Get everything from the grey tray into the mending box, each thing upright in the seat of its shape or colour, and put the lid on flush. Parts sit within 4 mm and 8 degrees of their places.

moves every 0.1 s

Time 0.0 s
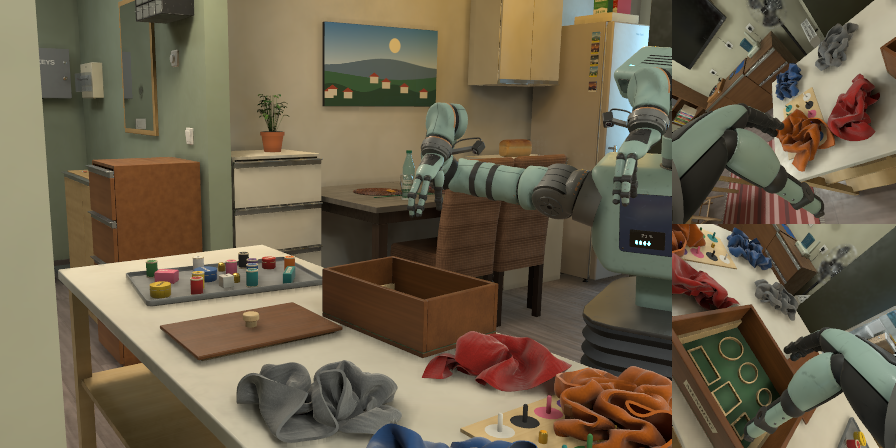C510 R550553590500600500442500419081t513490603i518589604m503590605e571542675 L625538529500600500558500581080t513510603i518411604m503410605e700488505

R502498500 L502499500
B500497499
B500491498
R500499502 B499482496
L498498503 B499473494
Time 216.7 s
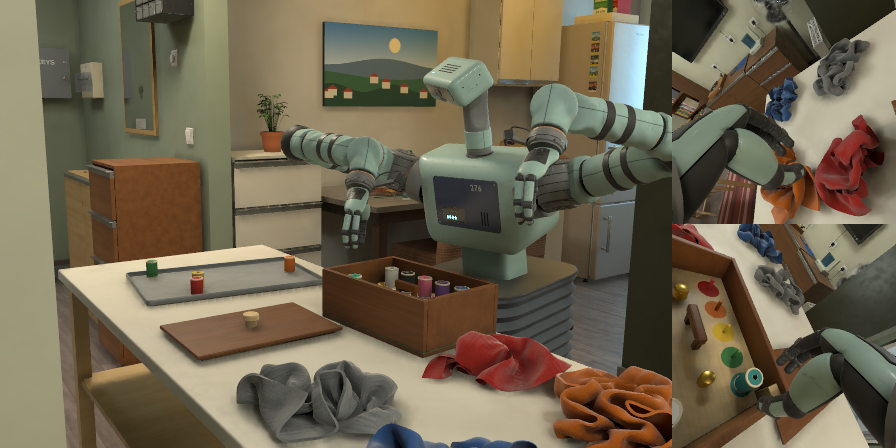C510 R511572595500600499461499408041t512513605i518566606m503566605e480525678 L581546522499600500549500587020t512477604i518444605m503444605e664519560

R452499529501510500500
R453499529501510500500
R453499529501510501500
R453499528501510501500
R452499528500510500500
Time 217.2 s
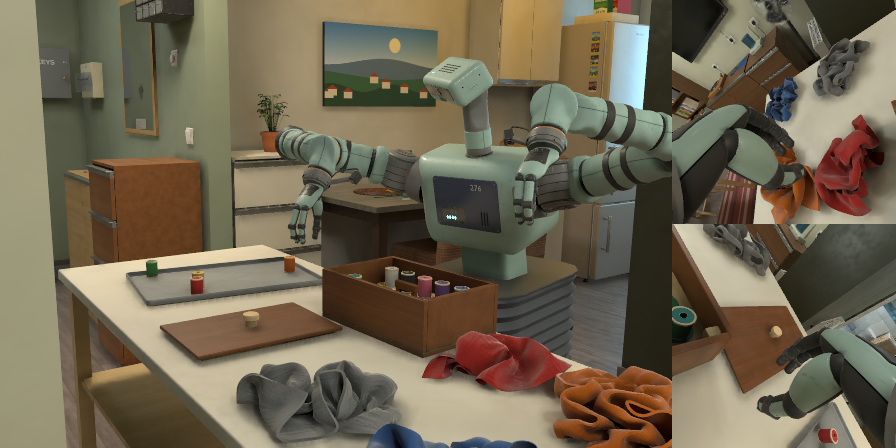C510 R485572610500600499445500417041t512513605i518566606m503566605e474526700 L581546522499600500549500587020t512477604i518444605m503444605e664519560

R452499528500510500500
R453498528500510501500e500500529
R454498528500510501500e502499526
R454499528501510500500
R453499528501511500500
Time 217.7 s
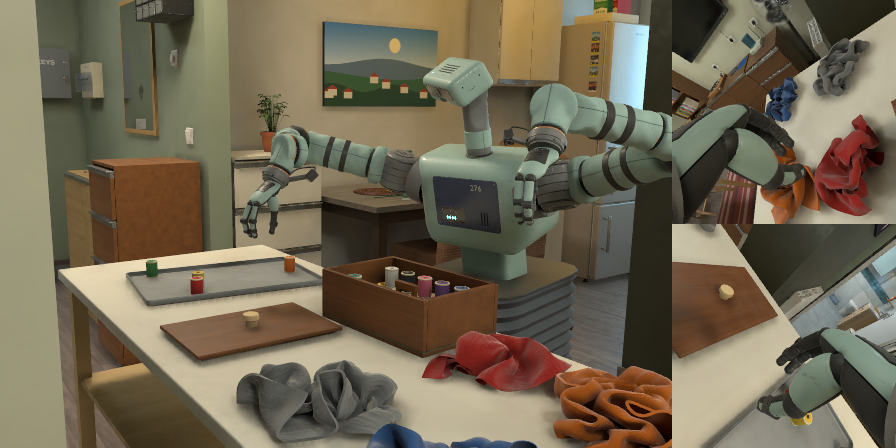C510 R459572626500600500430500429041t512513605i518566606m503566605e475526717 L581546522499600500549500587020t512477604i518444605m503444605e664520560

R453499528500511500500
R453500528500510501500
R453500528500510501500
R454501527500510501500
R454501527500510501500
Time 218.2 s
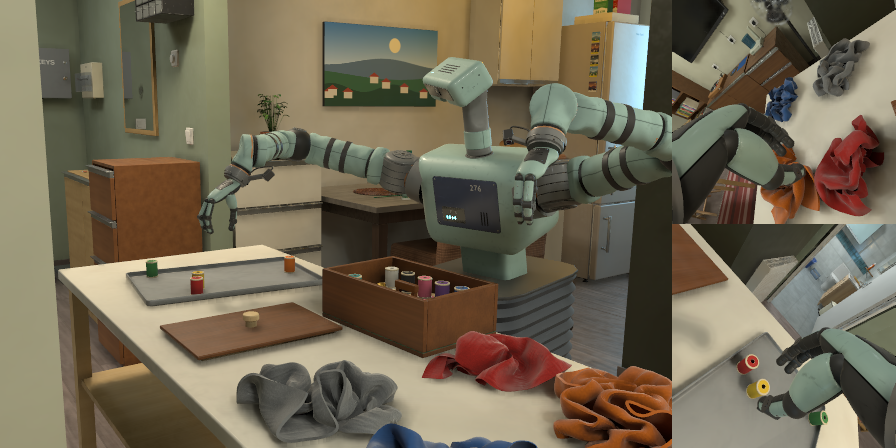C510 R432573641500600500417500444041t512513605i518566606m503566605e476528725 L581546522499600500549500587020t512477604i518444605m503444605e664520560

R454502527500510500500
R454504527500510500500
R454506527500510501500e499504494
R455507527500510501500
R455509526500510501500
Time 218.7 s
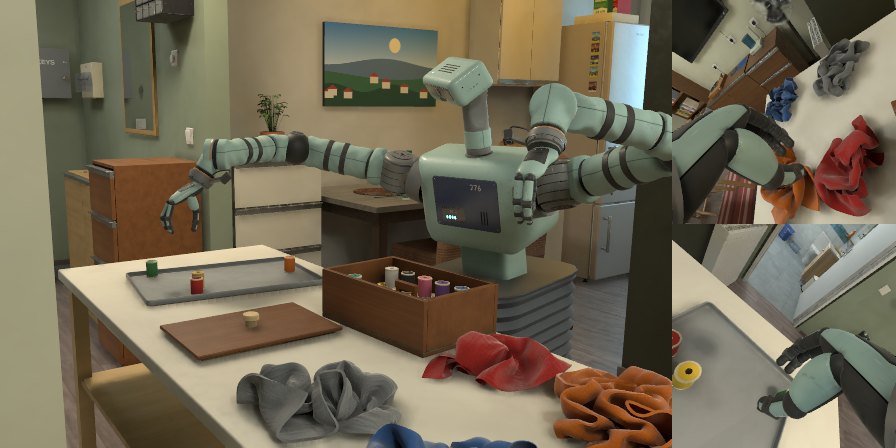C510 R406576657501600499408501461041t512512605i518566606m503566605e475530725 L581546522499600500549500587020t512477604i518444605m503444605e664519560

R456514525501509501500
R458518524500509501500
R464525521500508501500
R471529517500507502500
R482526510
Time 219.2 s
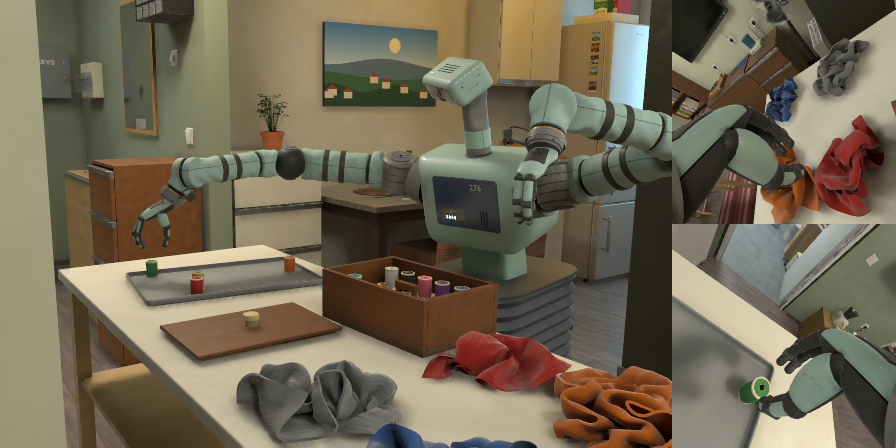C510 R386590669501600499403501475041t512512605i518566606m503566605e472540715 L581546522500600500549500587020t512477604i518444605m503444605e664519560

R493520504500502501500
R499510501
hold
R502499500
hold
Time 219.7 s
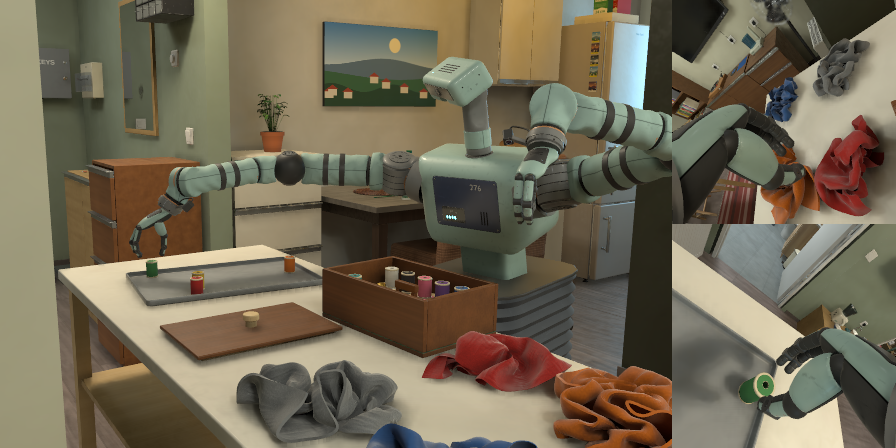C510 R385594669500600500403500475041t512512605i518566606m503566605e472543712 L581546522500600500549500587020t512477604i518444605m503444605e664519561

hold
hold
R503498499
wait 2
R502498500
hold
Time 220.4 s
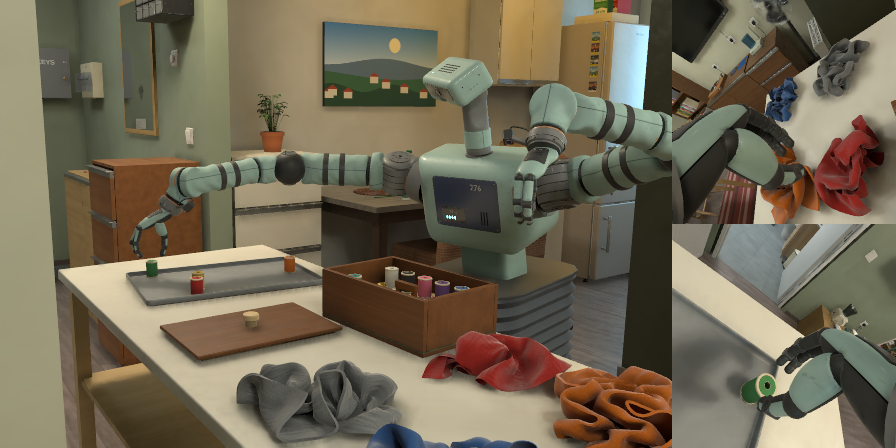C510 R385594669500600500403500476041t512512605i518566606m503566605e472543712 L581546522500600500549500587020t512477604i518444605m503444605e664519560

hold
R502502500
R503507500501499501500
R502511500
R502512501t500504500i500496500m500497500
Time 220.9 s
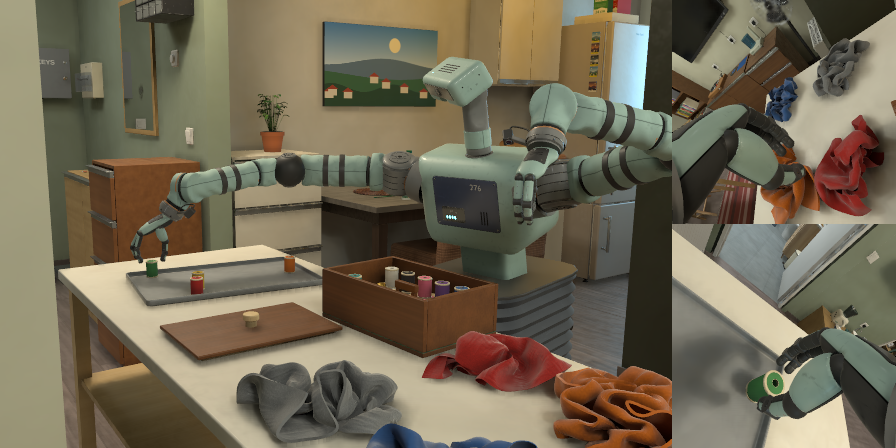C510 R386598668500600500403500475041t512513605i518566606m503566605e472545712 L581546522500600500549500587020t512477604i518444605m503444605e664519560

R502510501t500506500i500494500m500495500
R501506501i500494500m500495500
R501502501t500505500i500493500m500495500
Rt500505500i500493500m500495500
Rt500505500i500493500m500495500
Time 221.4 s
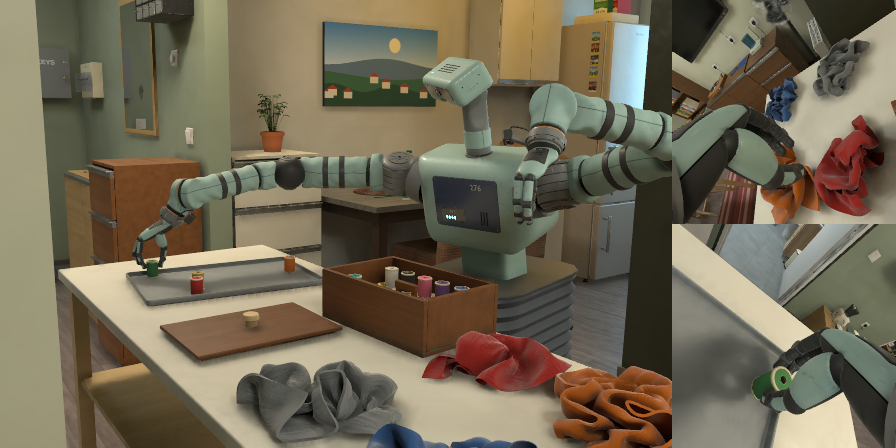C510 R386601668500600500403500475025t513520605i518557606m503558605e472547712 L581546522500600500549500587020t512477604i518444605m503444605e664519560

Rt500500499i500498499m500495500
Rm500495500
Rt501505499i499495499m500500499
R502497500t501511498i499492498m500500499
R503489500t501510499i500493499
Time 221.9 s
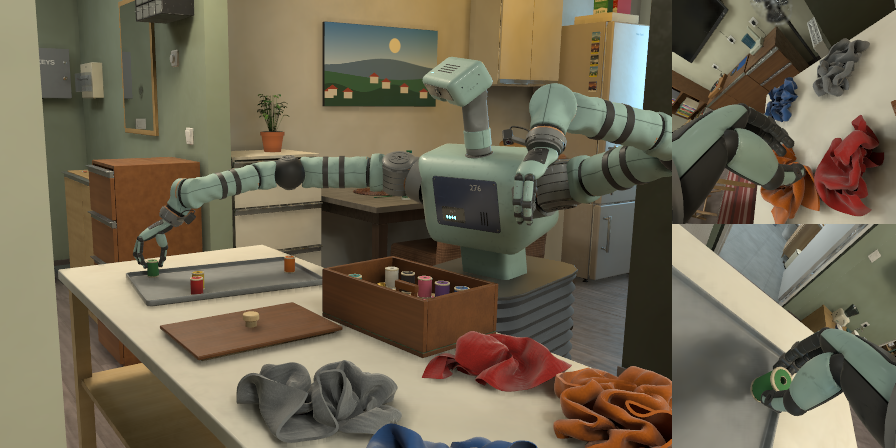C510 R386601668500600501403500475023t513520604i518555606m503556605e472546712 L581546522500600500549500587020t512477604i518444605m503444605e664519560

R504479499
R509467496500498500500e501482504
R515458492500495500500t501509498i499492498m500498500
R523457487500493500500t501511498i499491498
R531461481500491499500t501512497i499490497m501497499
